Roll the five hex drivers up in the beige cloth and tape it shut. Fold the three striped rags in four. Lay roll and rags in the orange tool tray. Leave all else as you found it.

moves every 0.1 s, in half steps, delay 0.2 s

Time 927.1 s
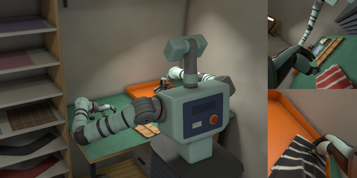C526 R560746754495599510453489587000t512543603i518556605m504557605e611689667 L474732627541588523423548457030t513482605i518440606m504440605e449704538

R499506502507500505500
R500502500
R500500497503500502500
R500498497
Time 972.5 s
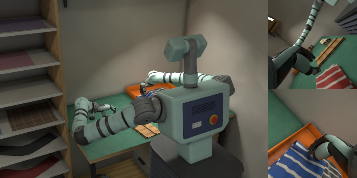C526 R522746727497600506453493588000t513536602i518548604m504548604e597687665 L474732627541588523423548457030t513482605i518440606m504440605e449704538

R500506503507500505500
R502502501
hold
hold
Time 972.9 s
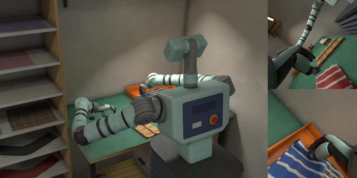C526 R522748729494599512453487587000t513536602i518548604m504548604e596689664 L474732627542588523423548457030t513482605i518440606m504440605e449704538

hold
R501496498502500501500
R500496500503500502500
R499496504505500503500
R498496506507500505500
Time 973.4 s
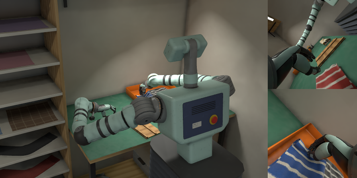C526 R521748730493599513453486587000t513536602i518548604m504548604e596689664 L474732627542588523423548457030t513482605i518440606m504440605e449704538

R498496506507500505500
R501494506508500503500
R499494504508500503500
R500496503
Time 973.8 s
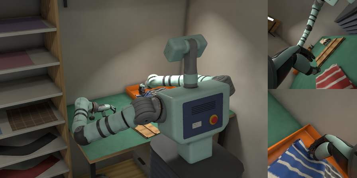C526 R520748732490598517453480586000t513536602i518548604m504548604e596690664 L474732627542588523423548457030t513482605i518440606m504440605e449704538

hold
R501494498502500501500
hold
hold
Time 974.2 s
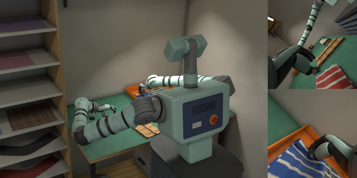C526 R520748733490597520454478586000t513536602i518548604m504548604e595690663 L474732627542588523423548457030t513482605i518440606m504440605e449704538

hold
R503496500502498501500
R502496501503496502500
R502496501503496502500
R500496503505494503500
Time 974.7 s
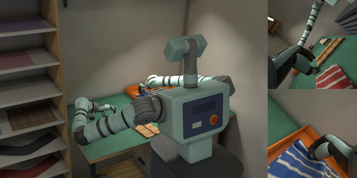C526 R519748733489597521453476585000t513536602i518548604m504548604e595690663 L474732627542588523423548457030t513482605i518440606m504440605e449704538

R499496504507492505500
R499496504507494505500
R500496503505496503500
R502496501503496502500
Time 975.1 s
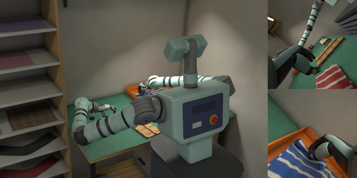C526 R519748734485596524450472582000t513536602i518548604m504548604e595691663 L474732627542588523423548457030t513482605i518440606m504440605e449704538

hold
hold
hold
hold
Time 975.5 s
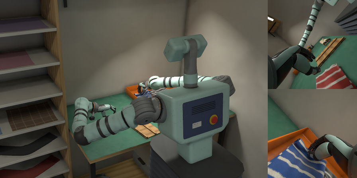C526 R518748735483595526448470580000t513536602i518548604m504548604e595691663 L474732627542588523423548457030t513482605i518440606m504440605e449704538

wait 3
R503496500503500502500
R500496503507500505500
R498496506508500506500
R499498509510500507500
R497498510510502507500
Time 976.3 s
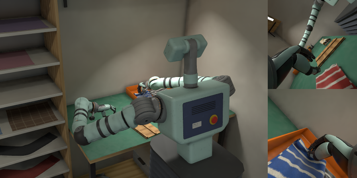C526 R518747737481594529449465579000t513536602i518548604m504548604e595692663 L474732627542588523423548457030t513482605i518440606m504440605e449704538

R497498510510502507500
R496496509511500508500
R499496509513500506500
R498498506509502504500
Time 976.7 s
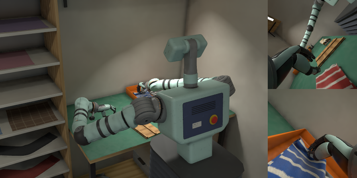C526 R516748740476590536452456576000t513536602i518548604m504548604e592695660 L474732627542588523423548457030t513482605i518440606m504440605e449704538

R499498504507502505500
hold
hold
R505496496
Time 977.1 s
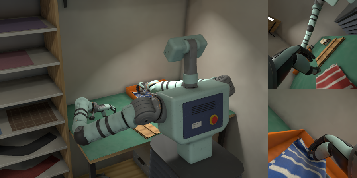C526 R515748742474587541453451574000t513536602i518548604m504548604e588696658 L474732627542588523423548457030t513482605i518440606m504440605e449704538

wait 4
R505494496
hold
hold
hold
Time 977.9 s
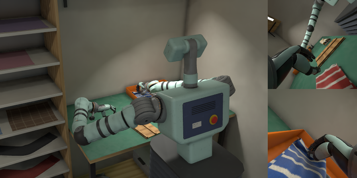C526 R515748742474587541453451574000t513536602i518548604m504548604e588696658 L474732627542588523423548457030t513482605i518440606m504440605e449704538

Rt501510496i499492497m500498499
Rt500498500i500500499m500504501
R503494495t500486502i500510501m500511501
Rt500481502i500513501m500513501
Rt500483501i500512501
Rt500491500
Rt500497500i500502500
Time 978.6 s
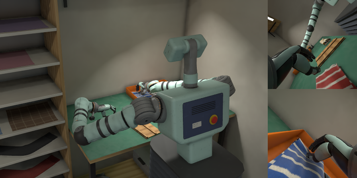C526 R515748742474587541454451574023t513523604i518558605m504559605e588696658 L474732627542588523423548457030t513482605i518440606m504440605e449704538

hold
Rt500499501
R505494496
hold
R505494496t500499500
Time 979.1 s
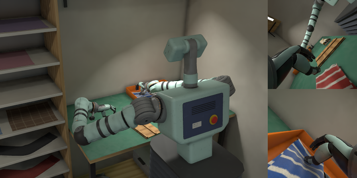C526 R515748742474587541453451574031t513518604i518562605m504562605e589696658 L474732627542588523423548457030t513482605i518440606m504440605e449704538

R503492495
hold
R504490498
R504484498
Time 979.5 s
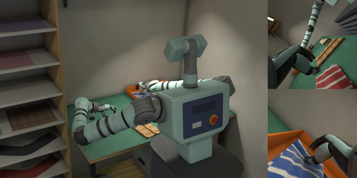C526 R515747742474587541453451574032t513517605i518562605m504562605e589696659 L474732627542588523423548457030t513482605i518440606m504440605e449704538

R505480496498500499500
R505478496
R506476495498500499500
R507472493497500498500
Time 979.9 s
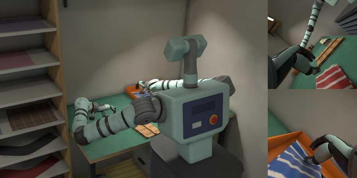C526 R515744742474588541453452574033t513517605i518562605m504562605e591694660 L474732627542588523423548457030t513482605i518440606m504440605e449704538

R510468490495500497500e520476517
R513464485492500497500
R517462480489502495500
R518460478490502493500
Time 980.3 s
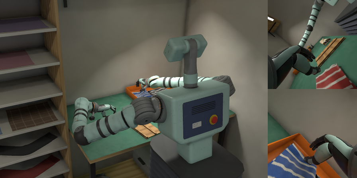C526 R517739740476589538452455576033t513516605i518562605m504562605e598690664 L474732627542588523423548457030t513482605i518440606m504440605e449704538

R517460476489500495500
R517460473487500494500
R521464466487498491500
R524470459484494491500
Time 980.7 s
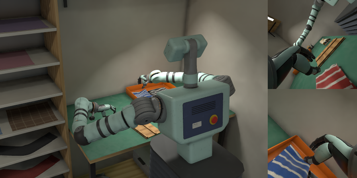C526 R520731735481593531451463579033t513516605i518562605m504562605e605685668 L474732627542588523423548457030t513482605i518440606m504440605e449704538

R526472452483494490500
R526472450481494489500e526466508
R522474455484494488500
R518480464487494491500
